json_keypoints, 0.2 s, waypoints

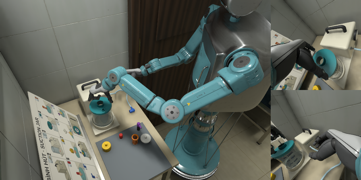R 542 -3 921, 47 73 -50, 84 -54 0, 30, tips 15 24 124, 21 70 125, 4 70 126. L 642 161 957, 1 -2 -100, -100 2 -1, 71, tips 15 12 123, 15 -104 124, 6 -44 75. Base. Camera 419 806 1687, 4 -71 -70, -100 -7 1
{"right": {"points": [486.2, -90.0, 980.7, 521.2, 10.9, 920.5, 563.4, -16.2, 920.5], "thumb": [15.2, 24.4, 124.5], "index": [21.1, 69.6, 125.4], "middle": [4.2, 69.5, 125.6]}, "left": {"points": [640.9, 163.0, 1077.3, 596.3, 161.5, 957.0, 687.0, 160.1, 957.6], "thumb": [15.3, 11.7, 123.2], "index": [15.4, -104.3, 124.2], "middle": [6.0, -43.8, 74.7]}, "base": [0.0, 0.0, 0.000]}

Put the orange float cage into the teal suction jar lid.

{"right": {"points": [486.1, -89.9, 980.4, 520.9, 11.1, 920.2, 563.5, -16.3, 920.2], "thumb": [14.7, 24.8, 124.4], "index": [21.0, 69.7, 125.4], "middle": [4.2, 69.7, 125.7]}, "left": {"points": [622.3, 182.9, 1079.0, 586.8, 173.7, 958.7, 662.1, 175.2, 959.9], "thumb": [15.3, -1.3, 124.2], "index": [15.4, -93.3, 125.2], "middle": [5.9, -43.8, 73.9]}, "base": [0.0, 0.1, 0.000]}
